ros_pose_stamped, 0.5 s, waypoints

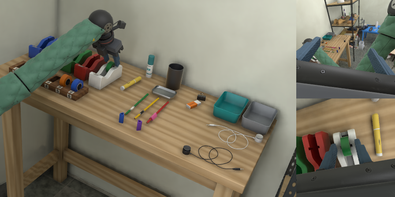R 746 -576 78, 38 -27 -89, -59 -81 0, 41. L 432 -65 475, -24 -96 -14, -90 27 -33, 110. Camera -644 -503 777, 84 -14 -52, -9 -99 13
right_pose: {position: {x: 0.7460, y: -0.5764, z: 0.0782}, orientation: {x: 0.924, y: -0.300, z: 0.226, w: 0.072}}
right_gripper: {position: 0.0410}
left_pose: {position: {x: 0.4320, y: -0.0652, z: 0.4746}, orientation: {x: 0.359, y: -0.665, z: 0.485, w: 0.440}}
left_gripper: {position: 0.1100}

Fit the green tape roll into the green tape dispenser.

right_pose: {position: {x: 0.7462, y: -0.5763, z: 0.0736}, orientation: {x: 0.924, y: -0.299, z: 0.227, w: 0.072}}
right_gripper: {position: 0.0010}
left_pose: {position: {x: 0.4320, y: -0.0650, z: 0.4746}, orientation: {x: 0.359, y: -0.665, z: 0.485, w: 0.440}}
